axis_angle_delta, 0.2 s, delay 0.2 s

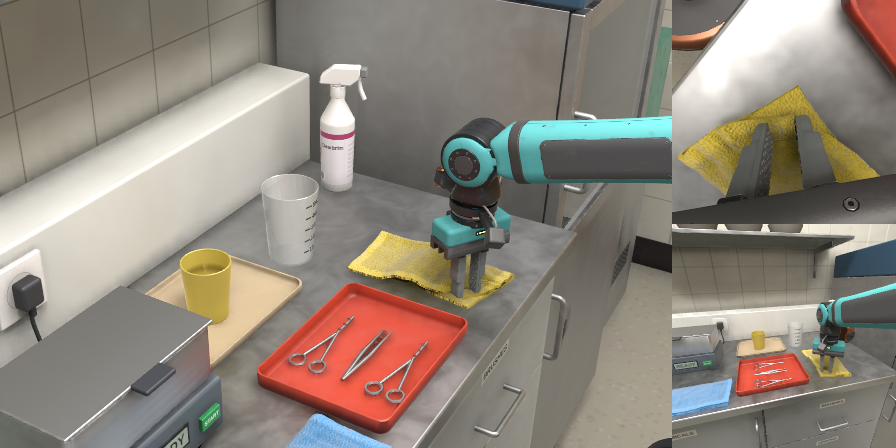R 425 -16 20, 0 -1 -100, 53 85 0, 21. Camera -27 1155 829, 44 -75 -49, -86 -51 1

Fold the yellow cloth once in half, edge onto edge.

position: 0.0 0.1 -0.2; rotation: 0.96 0.18 -0.20 0.6; gripper: 1.5
